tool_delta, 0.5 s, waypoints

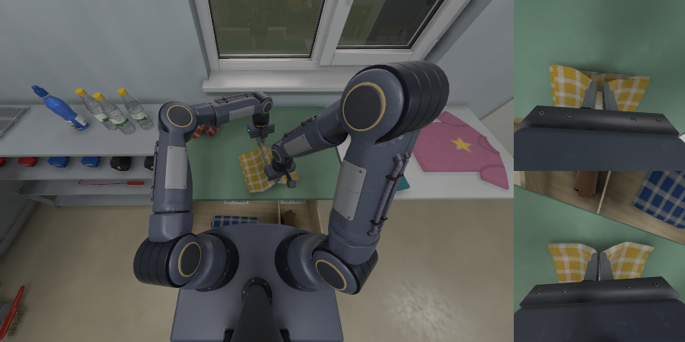R 85 651 331, -2 100 5, -92 0 -40, 3. L 19 650 526, 2 100 -5, 94 0 34, 11. Base. Head 0 60. Camera 1481, 0 87 50, 100 0 0

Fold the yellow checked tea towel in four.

R502500526500500500498 L502500523500500500496 B500500500
